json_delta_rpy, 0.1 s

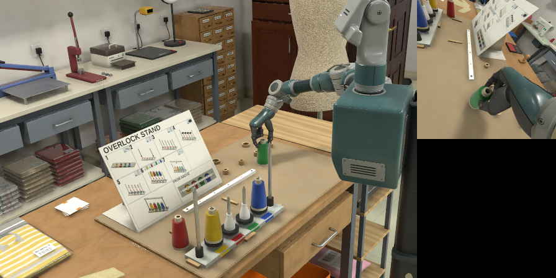R 529 -460 101, -17 17 -97, 70 71 0, 21, tips 15 21 124, 15 71 125, 7 43 66, -10 40 58, -21 40 53. Base. Camera -174 1250 941, 44 -80 -40, -89 -46 -6

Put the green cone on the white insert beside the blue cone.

{"arm": {"position": {"x": -1.3, "y": 6.3, "z": 7.4}, "grip": 0.06}}
